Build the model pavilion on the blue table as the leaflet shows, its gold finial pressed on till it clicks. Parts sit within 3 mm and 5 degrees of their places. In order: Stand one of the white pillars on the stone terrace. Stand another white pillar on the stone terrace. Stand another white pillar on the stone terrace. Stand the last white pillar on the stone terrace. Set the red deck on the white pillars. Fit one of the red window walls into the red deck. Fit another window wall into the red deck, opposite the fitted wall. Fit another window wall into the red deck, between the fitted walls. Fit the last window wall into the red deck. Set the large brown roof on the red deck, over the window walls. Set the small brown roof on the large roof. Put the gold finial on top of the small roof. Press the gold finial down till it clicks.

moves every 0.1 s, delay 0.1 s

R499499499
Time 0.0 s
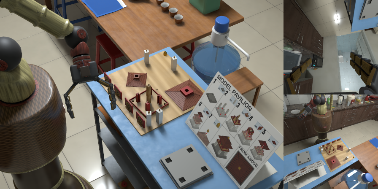C548 R454773477523560423595501530132e352673530

R500499503500498501500
R502499509499495504500
R504500517498490507500
R505501523497487509500
R506501527496485510500
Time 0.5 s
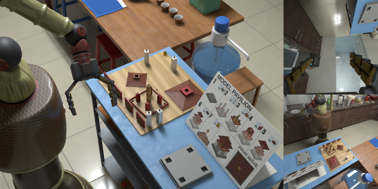C548 R455774482526560424592509539132e352673529

R507500528495484511500
R507501528495484512500
R507502528495484512460
R507501528495484511460
R507501528495484510460
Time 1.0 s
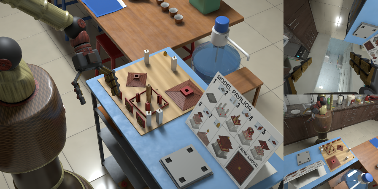C548 R459775497535559427574530560127e354670527

R506501528495485510460
R506501528495485511460
R507500528494484511460
R508501528494484510460
R507501528493484510460
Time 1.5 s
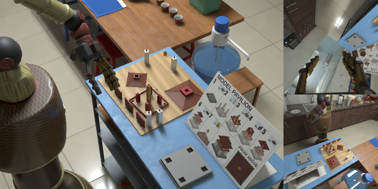C548 R463775512544559432548549573083e359668526

R507501529493484510468
R507501529493484510500
R507501528493484509500
R506501528493484509500
R506501528492484509500
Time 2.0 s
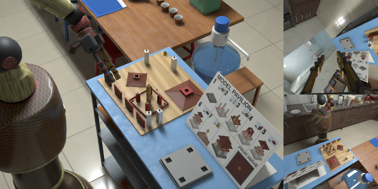C548 R466777528552558438517565574046e365666528

R507500528492484509500
R507501528492484509500
R507500528492484508500
R507501528491484508500
R507501528491484508500
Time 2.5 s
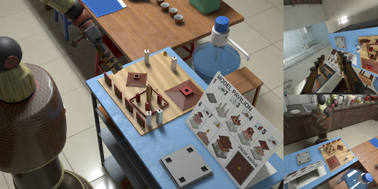C548 R470777543560558444486576564046e371664532

R507501528491484508500
R507500528491484508500
R507500528490484507500
R507501528490484507500
R507501528490484507500
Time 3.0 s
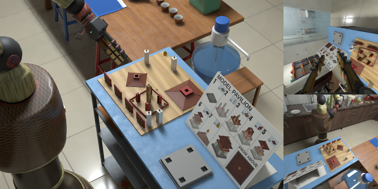C548 R474778558566557452460582542046e377663538

R507500528490484507500
R507500528490484506500
R506501528490484506500
R506500528490484506500
R507500528489484505500
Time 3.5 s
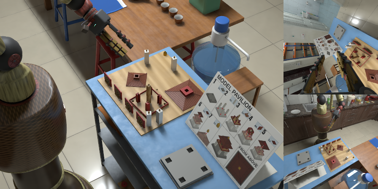C548 R477780574572557460443581513046e381663545

R507501528489484505500
R507501528489484505500
R507500528489484505500
R506500528488484504500
R506500528488484504500
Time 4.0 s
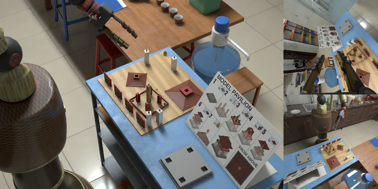C548 R481781589576557469436574480046e385664552

R507500529489484504500
R507501528489484503500
R507500528488484503500
R506500528488484503500
R506500528488484502500
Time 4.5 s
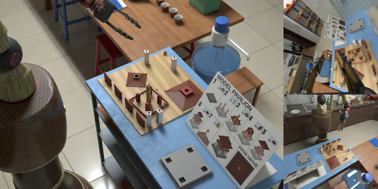C548 R485781604580556479442563447046e389665560

R506500528488484502500
R507500529488484502500
R507500528488484502500
R507500528488484501500
R506500528488484501500
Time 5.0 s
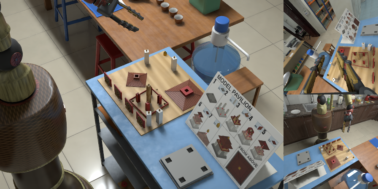C548 R488783620582555489459546421046e392666567

R506500528488484500500
R506499528488484500500
R506500528487484500500
R507500529487484500500
R507500529488485499500
